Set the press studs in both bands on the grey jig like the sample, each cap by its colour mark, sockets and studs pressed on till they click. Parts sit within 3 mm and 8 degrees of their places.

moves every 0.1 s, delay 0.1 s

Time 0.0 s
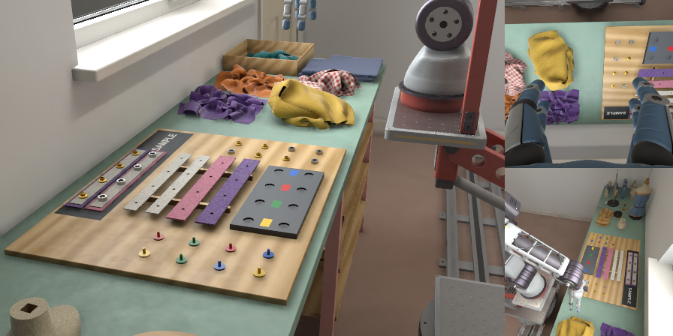C524 R530564626500600500473500404126t518426647i518574647m482574647r482426647e606453600

hold
B500500503
B500502509
B500504518
B500506528
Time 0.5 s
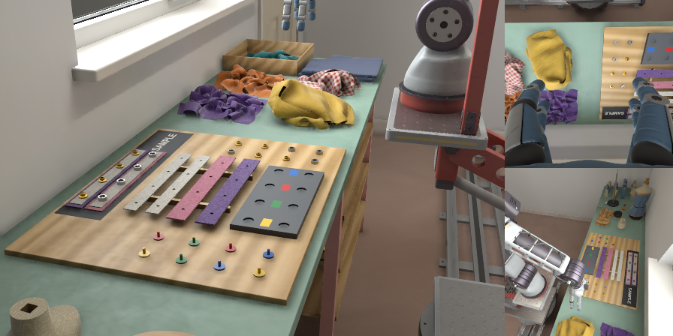C524 R528564619500600500477500403126t518426647i518574647m482574647r482426647e606453597

B500507537
B501509545
B501511552
B501513559
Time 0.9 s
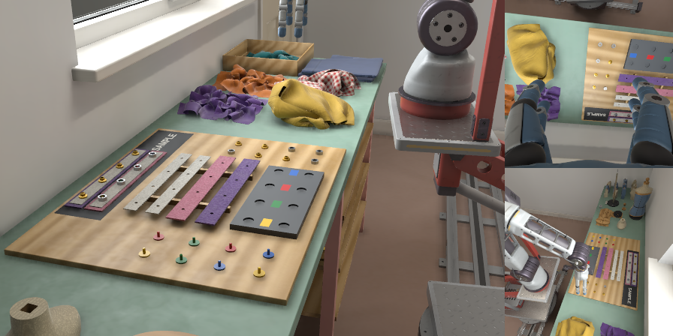C524 R523564597500600500489500401126t518426647i518574647m482574647r482426647e603453584

B503514565
B504515571
B504517575
B505517578
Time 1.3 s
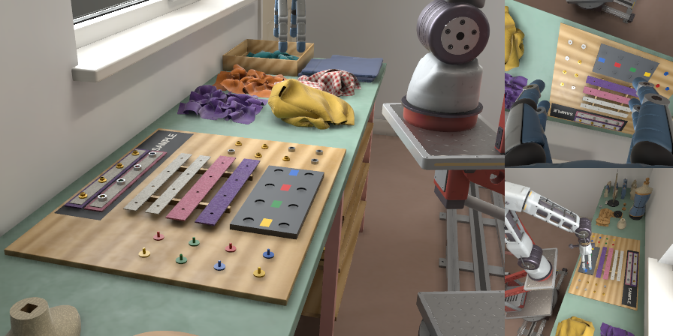C524 R519564558500600500510500401126t518426647i518574647m482574647r482426647e600453561

B507517580
B508517581
B509516580
B510515579
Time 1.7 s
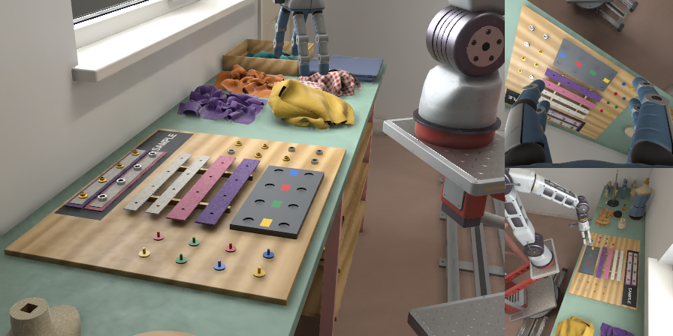C524 R525564507500600500537500407126t518426647i518574647m482574647r482426647e602453535

B510514577
B510513575
B510512570
B510510564
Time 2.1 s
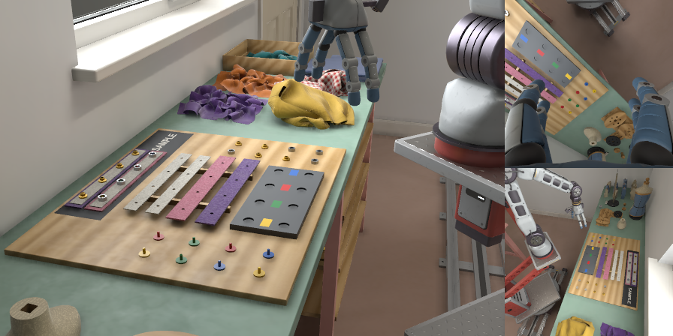C524 R539564468500600500557500418126t518426647i518574647m482574647r482426647e608453513

B510508558
B509507552
B507506544
B506504535
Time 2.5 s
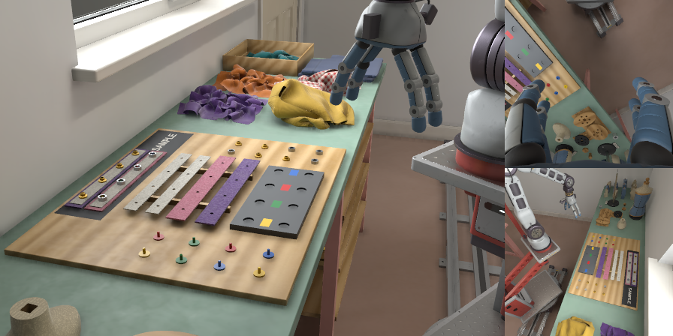C524 R552564445500600500568500427126t518426647i518574647m482574647r482426647e613453498

B505502526
B503502518
B501501509
hold
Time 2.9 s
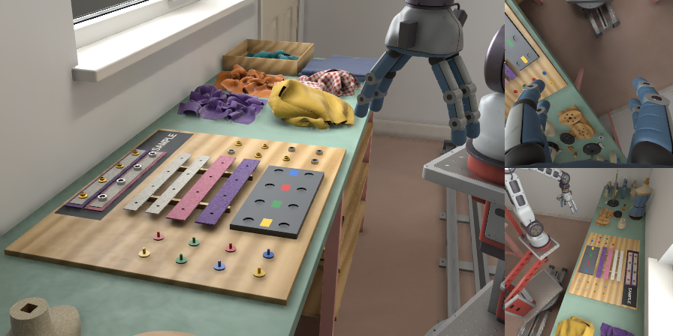C524 R556564439500600500572500430126t518426647i518574647m482574647r482426647e616453494

hold
hold
R498502501500508500500t500501500
R496504502500515500500t500504500i500496500m500496500r500504500
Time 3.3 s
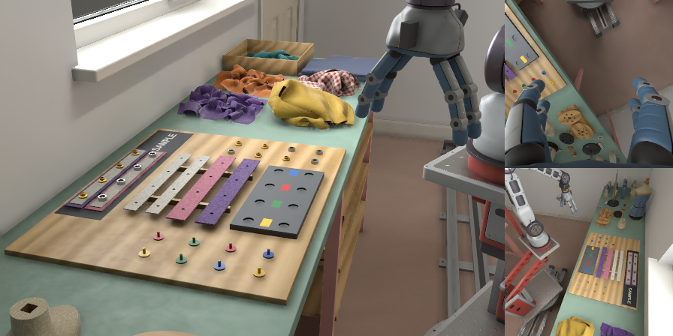C524 R556564439500600500568500427126t518426647i518574647m482574647r482426647e616453494

R493506503500518500500t500507500i500493500m500493500r500507500
R491508505500519500500t500510500i500490500m500490500r500510500
R488511506500518500500t500510500i500490500m500490500r500510500
R485513507500518500500t500509500i500489500m500489500r500511500
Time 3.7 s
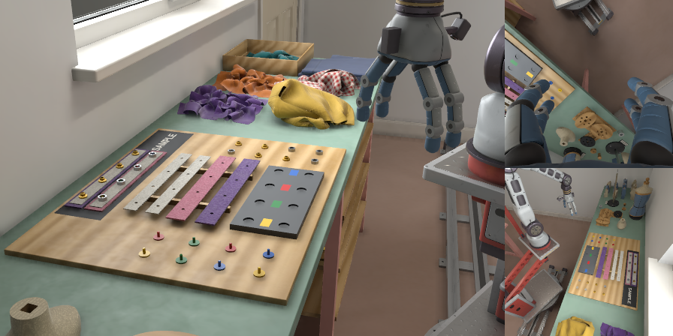C524 R551569442500600500543500410107t518439647i518562647m482562647r482438647e612453491

R484513508500518500500t500506500i500489500m500489500r500511500
R484513508500518500500t500505500i500489500m500489500r500511500
R485514508500518500500t500505500i500489500m500489500r500511500
R485514507500518501500t500506500i500489500m500489500r500511500
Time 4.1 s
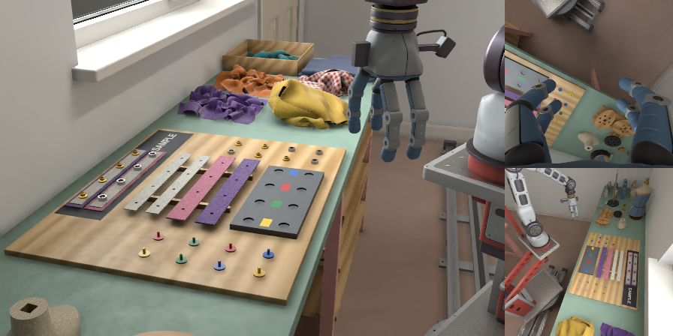C524 R545574445501600499519499402089t518445647i518550647m482550647r482450647e606454488

R484513507500518501500t500507500i500489500m500489500r500511500
R484513508500518500500t500508500i500489500m500489500r500511500
R484513508500518500500t500509500i500489500m500489500r500511500
R484514508500518500500t500509500i500488500m500488500r500512500
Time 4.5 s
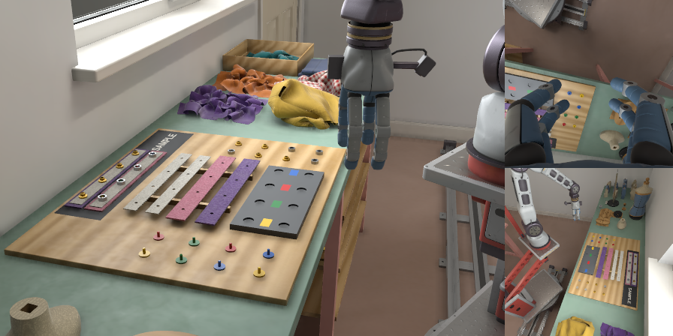C524 R537580448500600499488499401064t518456647i518536647m482536647r482464647e599455485

R485514507500518500500t500509500i500488500m500488500r500512500
R485513507500518501500t500509500i500488500m500488500r500512500
R484513508501518501500t500510500i500488500m500488500r500512500
R484514508501518500500t500510500i500489500m500489500r500511500
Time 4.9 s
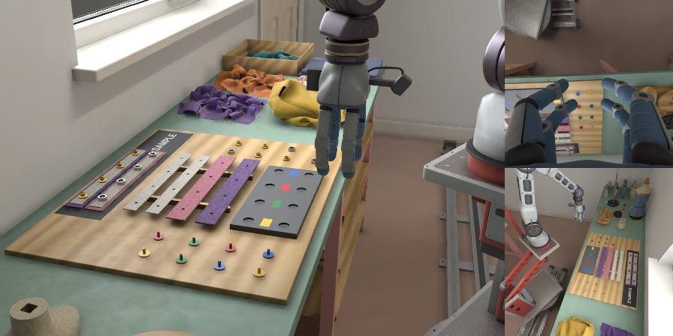C524 R530587452500600500461500408039t518467647i518522647m482522647r482478647e591457483

R485514507500518500500t500511499i500494499m500494499r500506499
R485513508500519500500t500511499i500495499m500495499r500505499
R484513508500519500500t500511500
R484514507500518501500t500504499i500492498m500492498r500508498
